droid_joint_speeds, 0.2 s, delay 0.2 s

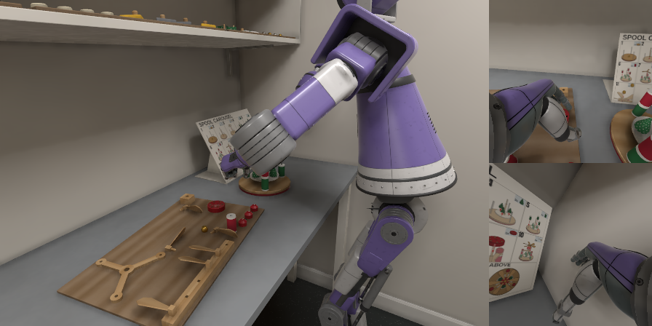R joints -63 132 30 108 25 -79 140, 490 -400 172, 27 -32 -91, 59 -69 42, 96, tips 15 -12 123, 21 106 124, 4 106 125, -13 107 122. L joints 44 64 -70 128 6 -54 117, 402 150 137, 21 -51 -83, -92 -39 1, 27, tips 15 -18 124, 15 -75 126, 6 -44 74, -10 -41 66. Torso joints 520. Base. Camera -135 899 501, 53 -78 -33, -84 -54 -4

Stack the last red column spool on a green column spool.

[0.00, 0.00, 0.00, 0.00, 0.00, 0.00, 0.00, 0.00, 0.000, 0.000, 0.000, 0.000, 0.000, 0.000, 0.000, 0.000, 0.000, 0.000, 0.000, 0.000, -0.52, 0.63, 0.08, -0.10, -0.67, 0.69, 0.68, 0.72, 0.000, 0.000, 0.000, 0.000, 0.000, 0.000, 0.000, 0.000, 0.000, 0.000, 0.000, 0.000, 0.000, 0.000, 0.000, 0.00]
